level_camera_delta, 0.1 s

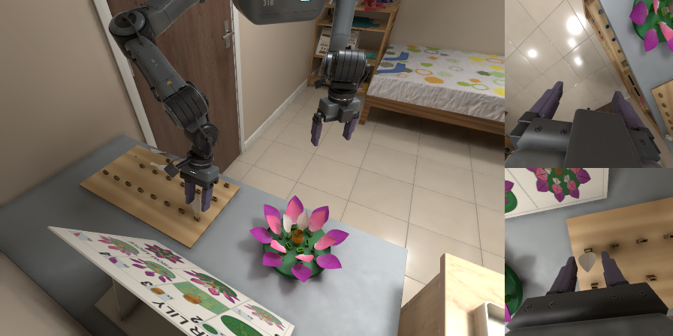R -166 549 460, -16 95 -27, -87 0 50, 46. L 225 430 603, 0 100 0, -96 0 -26, 94. Base. Camera 1421, -1 67 74, 100 2 0

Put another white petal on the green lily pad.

R500498499519500489497 L500500500 B500500500
